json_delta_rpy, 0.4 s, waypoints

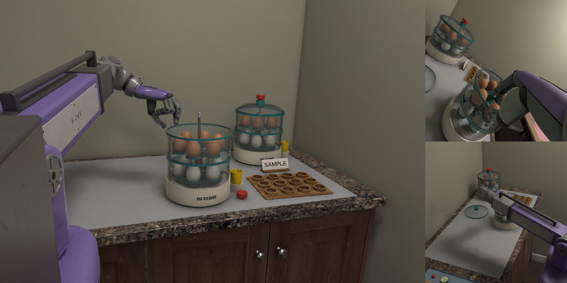R 565 -325 228, -13 -31 -94, -22 -92 33, 24, tips 15 28 121, 24 67 123, 6 67 123, -8 31 78, -18 32 71. Base. Camera -388 -167 440, 92 -29 -27, -29 -96 3

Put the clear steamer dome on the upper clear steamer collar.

{"arm": {"position": {"x": 56.4, "y": -21.6, "z": 4.0}, "rotation": {"roll": 4.5, "pitch": -1.7, "yaw": 4.6}, "thumb": {"thumb_x": -0.2, "thumb_y": -0.3, "thumb_z": 0.0}, "index": {"index_x": 0.0, "index_y": 0.1, "index_z": 0.0}, "middle": {"middle_x": 0.1, "middle_y": 0.2, "middle_z": 0.1}, "ring": {"ring_x": 0.4, "ring_y": 0.4, "ring_z": -0.3}, "little": {"little_x": 0.7, "little_y": -0.1, "little_z": 0.5}}}
